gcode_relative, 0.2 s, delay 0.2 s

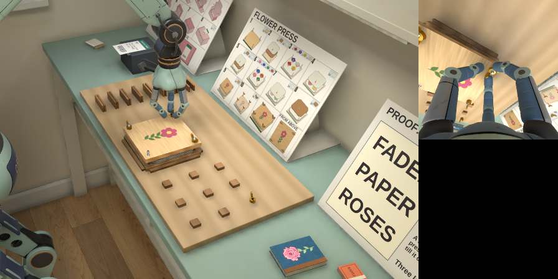R 498 20 878, 0 1 -100, 99 13 0, 20, tips 0 -17 147, 16 8 147, -16 10 146. Base. Camera 161 -1090 1632, 31 75 -59, 93 -36 3

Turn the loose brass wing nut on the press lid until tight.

G91 G1 X2.1 Y3.5 Z0.0 A0.0 B-0.1 C-24.9 S17.7
